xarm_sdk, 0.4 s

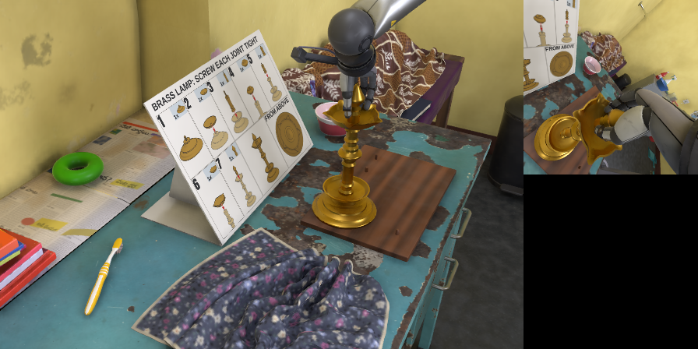R 493 -313 241, 0 0 -100, -50 -86 0, 26, tips 13 20 104, 18 59 105, 4 58 105, -11 59 102. Base. Camera 750 629 734, -8 -83 -55, -100 9 1
arm.set_servo_cartesian([493.3, -313.3, 240.7, -180.0, -0.2, -30.2])
arm.set_gripper_position(269)
arm.move_thumb(12.9, 20.5, 104.1)
arm.move_index(17.7, 58.8, 105.0)
arm.move_middle(3.6, 58.4, 104.9)
arm.move_ring(-10.6, 58.7, 102.5)
base.move(0.0, 0.0, 0.0)

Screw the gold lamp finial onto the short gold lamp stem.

arm.set_servo_cartesian([494.8, -306.6, 241.3, -179.9, -0.2, 28.0])
arm.set_gripper_position(271)
arm.move_thumb(12.8, 20.6, 104.1)
arm.move_index(17.7, 59.2, 104.8)
arm.move_middle(3.6, 58.6, 104.7)
arm.move_ring(-10.6, 58.8, 102.5)
base.move(0.0, 0.1, 0.0)
